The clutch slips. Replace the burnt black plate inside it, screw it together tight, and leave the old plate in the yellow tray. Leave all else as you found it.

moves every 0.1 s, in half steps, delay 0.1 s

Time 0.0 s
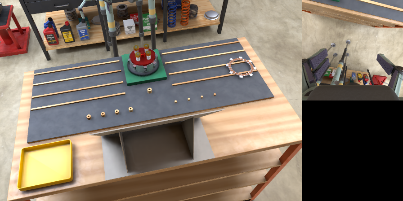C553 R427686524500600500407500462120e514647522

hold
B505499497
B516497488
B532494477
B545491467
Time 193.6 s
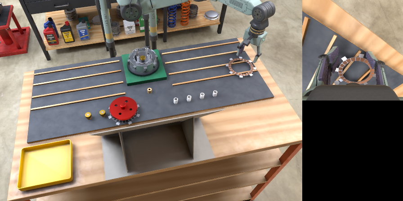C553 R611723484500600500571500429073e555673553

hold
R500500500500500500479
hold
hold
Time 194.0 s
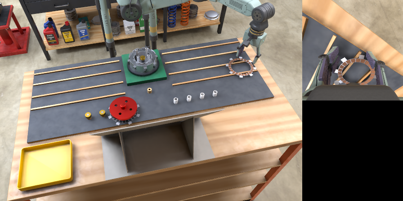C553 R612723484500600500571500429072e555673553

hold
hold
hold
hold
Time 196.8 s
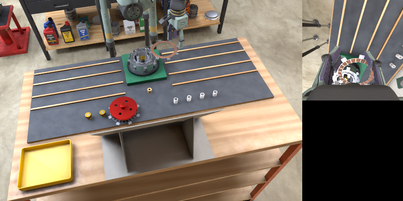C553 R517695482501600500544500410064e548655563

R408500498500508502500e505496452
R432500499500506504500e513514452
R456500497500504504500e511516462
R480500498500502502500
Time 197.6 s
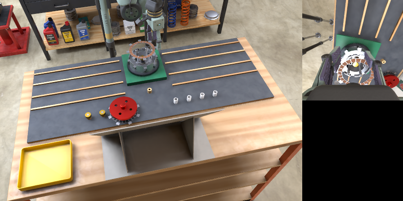C553 R498695482500600500538500408064e549655553

R500524500
R502532500
R500530500
R500528500
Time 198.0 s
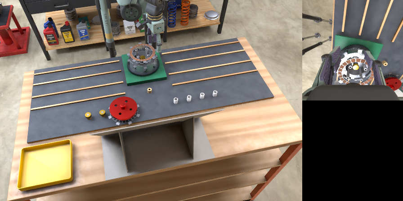C553 R498701482500600500538500408064e550658553

R500524500
R500516500
R500512500
R500510500
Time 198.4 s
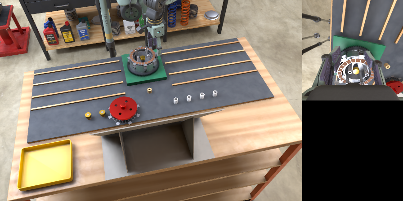C553 R498705482500600500538500408064e551660553

R500510500
R500510500
R500508500
R500506500
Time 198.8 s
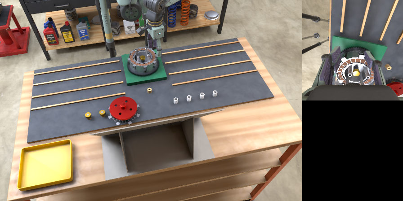C553 R498707482500600500538500408064e551661553

hold
hold
hold
R500500500500500500510
hold
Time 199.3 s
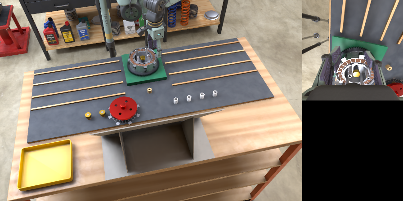C553 R498707482500600500538500408064e551661553

hold
hold
hold
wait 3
R500480500
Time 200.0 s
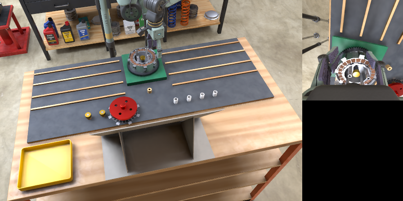C553 R498707482500600500538500408074e551661553

R500462500
R498446496
R494442490500502500460
R485454468500508500460
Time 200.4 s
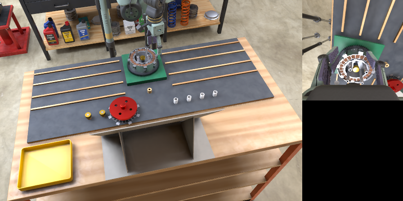C553 R498699481500600500538500408074e550657552

R473474441500516500460
R462490415500524500460
R454498401500528500464
R450502395500530500500
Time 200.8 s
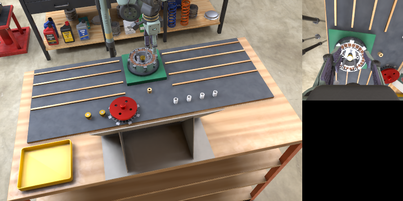C553 R493694470500600500528500404055e548653539

R448504391498530500500e462490385
R450508393498530500500
R448510389498530500500
R450518393498528500500
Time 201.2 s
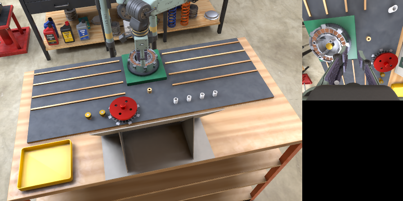C553 R482695446500600501504501400027e538652509

R450524393496528500500
R452528395496528500500
R450532395498530500500
R456532405498526500500
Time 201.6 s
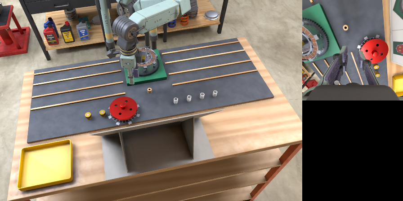C553 R472699426500600501487501401027e529655493

R462528417498522500500
R473520439496516500500
R483514460496512502500
R492508480
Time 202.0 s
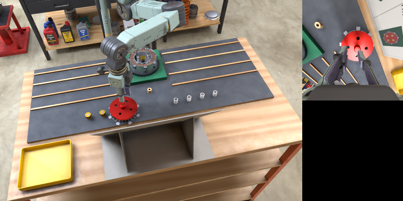C553 R464704408500600501470501405027e516660478

R498502494
hold
hold
R500516500
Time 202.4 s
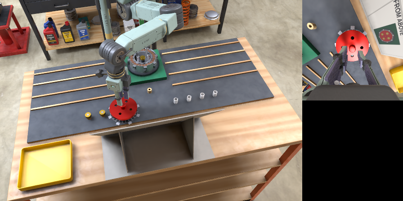C553 R463705406500600500468500405027e516661478

R500528500
R502532500500502500500
R502526500
R500522502
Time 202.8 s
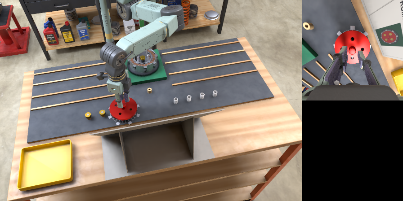C553 R463710406500600500468500405027e517663478

R500520502
R500518500
R500516500
R500510500
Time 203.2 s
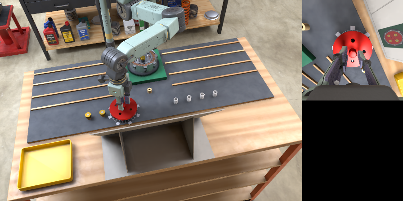C553 R463714407500600500468500405027e518665478

hold
hold
R500500500500500500485
hold
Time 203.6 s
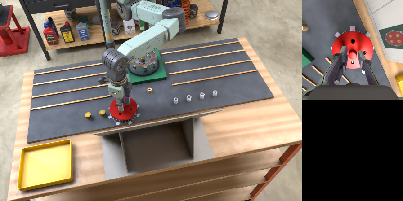C553 R463715407500600500468499405027e518665478

hold
hold
hold
hold
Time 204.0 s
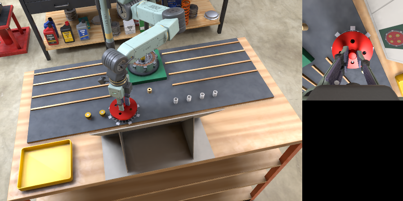C553 R463715407500600500467499405022e518665478

hold
hold
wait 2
R500484500
R500466502
